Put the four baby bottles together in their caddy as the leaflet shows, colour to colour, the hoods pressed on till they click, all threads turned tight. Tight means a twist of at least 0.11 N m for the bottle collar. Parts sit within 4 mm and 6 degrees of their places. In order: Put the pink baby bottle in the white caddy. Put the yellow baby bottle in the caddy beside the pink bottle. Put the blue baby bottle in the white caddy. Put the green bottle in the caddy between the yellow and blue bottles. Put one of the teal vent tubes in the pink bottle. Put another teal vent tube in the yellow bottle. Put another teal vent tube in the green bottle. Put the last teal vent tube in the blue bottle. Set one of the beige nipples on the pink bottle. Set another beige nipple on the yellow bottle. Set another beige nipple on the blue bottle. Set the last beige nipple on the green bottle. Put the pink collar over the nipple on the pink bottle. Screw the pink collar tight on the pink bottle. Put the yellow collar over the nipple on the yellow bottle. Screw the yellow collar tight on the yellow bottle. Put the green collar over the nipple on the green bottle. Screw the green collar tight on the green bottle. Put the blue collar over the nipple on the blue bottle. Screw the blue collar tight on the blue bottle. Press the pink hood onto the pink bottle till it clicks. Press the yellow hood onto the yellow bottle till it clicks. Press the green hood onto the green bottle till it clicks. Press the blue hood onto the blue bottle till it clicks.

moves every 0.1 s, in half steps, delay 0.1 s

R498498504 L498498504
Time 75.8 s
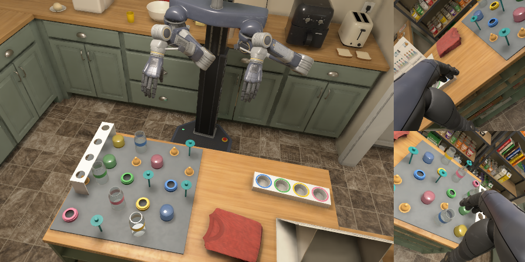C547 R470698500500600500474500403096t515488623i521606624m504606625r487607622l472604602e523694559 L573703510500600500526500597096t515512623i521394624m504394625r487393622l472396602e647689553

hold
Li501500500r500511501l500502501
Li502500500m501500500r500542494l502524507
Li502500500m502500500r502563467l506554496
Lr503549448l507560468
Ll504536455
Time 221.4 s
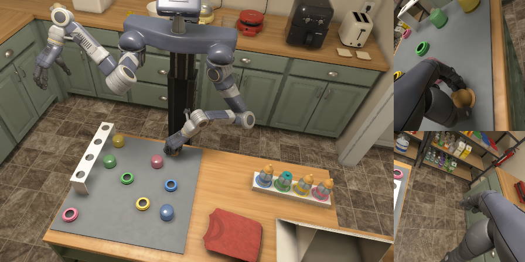C547 R374675475500600500444500417096t515488623i521606624m504606625r487607622l472604602e439669473 L492770468500600500594500534030t515477624i524433625m506431626r490459566l479461559e580749509

L501496503r500500497
L502476501498498499500t500490498i499505499m500508498r500500497l501500497
L502450501498496499500i499505499r500500497
L506420501500490500500i499505499r500500497l501499498e497478444
L512394497500486500500t501491498i500505499m499507498r500500497l500500498e498462422
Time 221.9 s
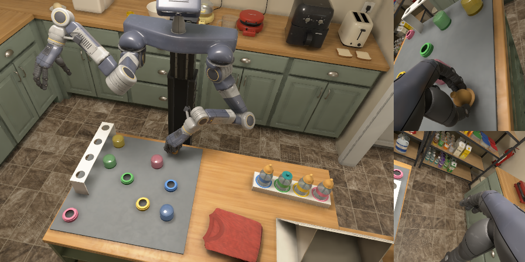C547 R374675475500600500444500417096t515488623i521606624m504606625r487607622l472604602e439669473 L492765468500600499593500536024t515473624i523435625m507433625r490459561l479460555e579749506

L523388493500486500500t501492498i500504499m499506498l500500498e502450419
L535394490500484500500t501494499i500503500m500504499r500499497l500500498e510444430
L549408485500484500500t501496500i500501500m500503499
L562422480500484500500t501498500m500502499r499498499l500499500
L573440474502484501500t500499500i500500499m500501499r499499501l500499501
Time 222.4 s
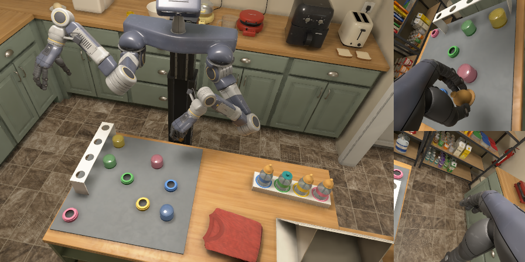C547 R374675475500600500444500417096t515488623i521606624m504606625r487607622l472604602e439669473 L500737465500600499587500549022t515472624i524436625m506435625r490459557l479460552e581736488

L583458472503484499500t500499500r500500503l500500502e555466523
L596474467501484498500t500499500i499500500m500501500r500501503l500501503e566470548
L605486462500482500500t500499500i500500501r500501503e552490563
L613494459500480500500t500499500r500501503l501501502
L618498457500478500500m500501500l501500502
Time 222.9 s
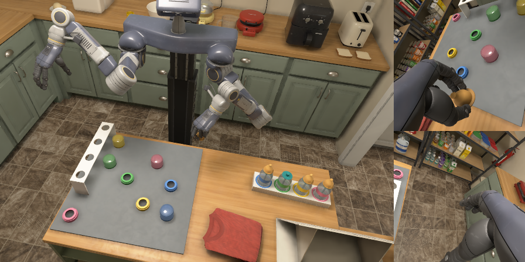C547 R374675475500600500444500417096t515488623i521606624m504606625r487607622l472604602e439669473 L524726456500600500578500562025t515474624i523435625m506434625r490459561l478460555e595729497

L619500455501478498500t500499500r500500502
L620500458501478498500m500500499l500500501e520496542
L620498458499478497500r500500501l500500501e521490536
L621498456499478497500r500500501e518486524
L619498455498478499500m500501500e516484514
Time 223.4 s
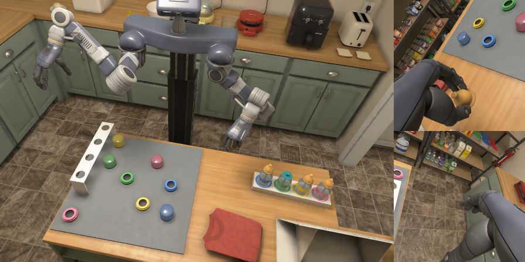C547 R374675475500600500444500417096t515488623i521606624m504606625r487607622l472604602e439669473 L558726444500600500564500577026t515475625i524435626m506434625r490459564l479461558e600730510

L618498457498478499500t501499499e516480509
L618498457501480498500
L618500457501480498500
L618504457498480499500
L616508458498482499500t500495500i499502499e512468488
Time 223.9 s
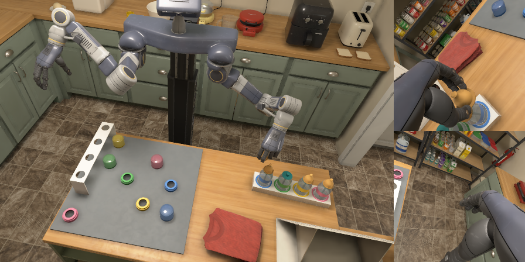C547 R374675475500600500444500417096t515488623i521606624m504606625r487607622l472604602e439669473 L591727432499600501547500588027t516476624i524435626m506434625r490459564l479460558e605724512

L602518463499484497500t500493499i499503499m500502500r500500498l500500498e510470487
L585528468499488497500r500500497
L551534479499492497500t500495499m500503499l501500498
L519532491499494497500t500497499m500502499r500499498e490518493
L501518498t500498500i500502500r500500499
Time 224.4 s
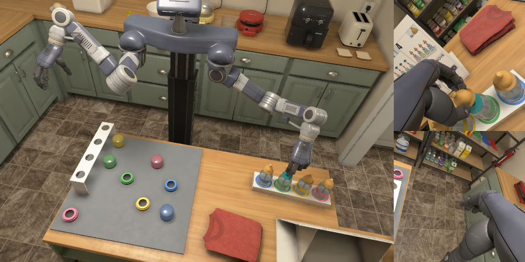C547 R374675475500600500444500417096t515488623i521606624m504606625r487607622l472604602e439669473 L617733422499600500535500594024t515474624i523435625m506434626r490459562l478460556e606718509

L497504503498500499500t500499500i500501500m500501500r500500501
Ll500500501
Lr500500502
L497498501l500500502
Lt500499500
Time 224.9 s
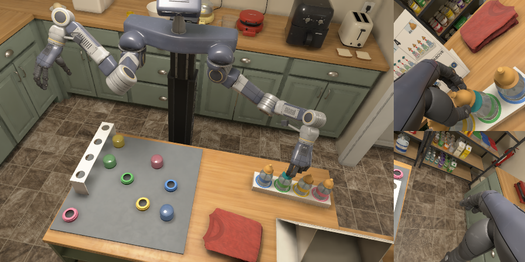C547 R374675475500600500444500417096t515488623i521606624m504606625r487607622l472604602e439669473 L618735422500600500534500594025t515475624i523435626m506434626r490459562l479460556e605721509

Lr500500501
L495496502
Lr500500501
Ll500500501
hold
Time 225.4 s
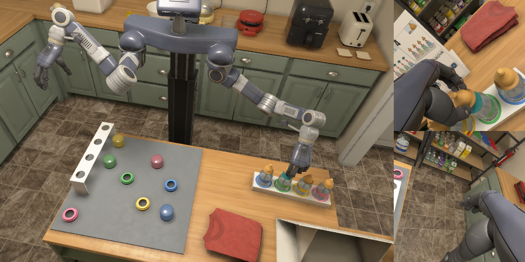C547 R374675475500600500444500417096t515488623i521606624m504606625r487607622l472604602e439669473 L617735422500600500534500594026t515475625i523435626m506434626r490459564l479460558e605721508

hold
L499514502
L499530502
L499532502
L499522502
L498512504
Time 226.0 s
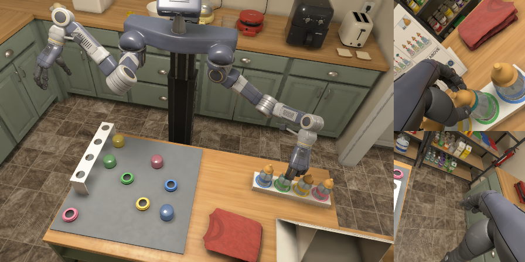C547 R374675475500600500444500417096t515488623i521606624m504606625r487607622l472604602e439669473 L618741422500600500534500594026t515475625i523435626m506434626r490459564l478460559e604724509

hold
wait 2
Lt500498500i500501500m500501500
L499498502500502500500t500499500i500501500m500501500
Lt500500499i500499500m500499500
L498498504500502500500t500501500i500498500m500498500
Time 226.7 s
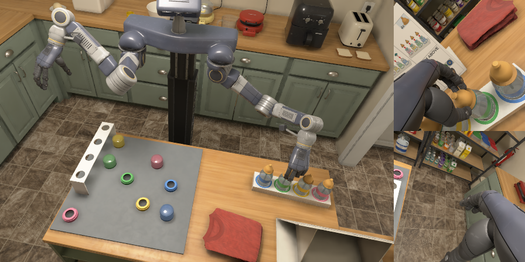C547 R374675475500600500444500417096t515488623i521606624m504606625r487607622l472604602e439669473 L618742422500600499535501594029t515478625i524435626m506434625r490459564l478460559e604724509

Lt500503500i500496500m500496500
Lt500504500i500495500m500495500
Li500493500m500492500r500500501
Lt500501499m500492500l500500501
Lm500494500
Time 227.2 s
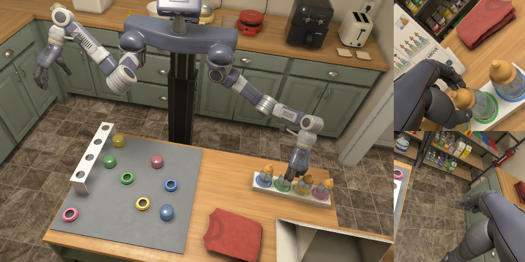C547 R374675475500600500444500417096t515488623i521606624m504606625r487607622l472604602e439669473 L618742422500600499535500594038t515482625i524428626m506428625r490459565l478460559e604724509

Lt500499500m500499500
Lm500502500r500501501
hold
hold
L498474504t500504500i500496499m500496500
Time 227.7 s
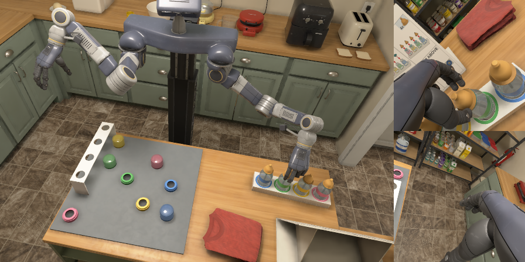C547 R374675475500600500444500417096t515488623i521606624m504606625r487607622l472604602e439669473 L618742422500600499535500594041t515481624i524426626m506425625r490460566l478460560e604724509

L498452504t500513500i500487499m500488500
L494446499t500514500i500487500m500487500
L485452493500498500500i500491500
L460470473502494501500
L433490450500488500500e491494467
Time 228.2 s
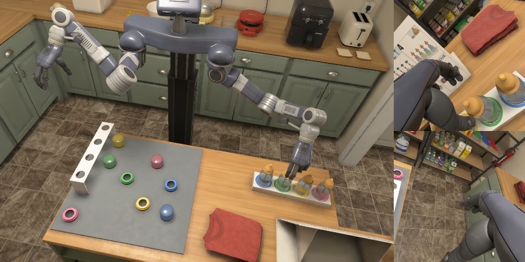C547 R374675475500600500444500417096t515488623i521606624m504606625r487607622l472604602e439669473 L615731420500600499534500594068t515495624i524412625m506412625r490460566l478460560e605719507

L412502433500484500500
L401506428500484500500
L396508424498482499500
L394510423498480499500
L395510426500480500500
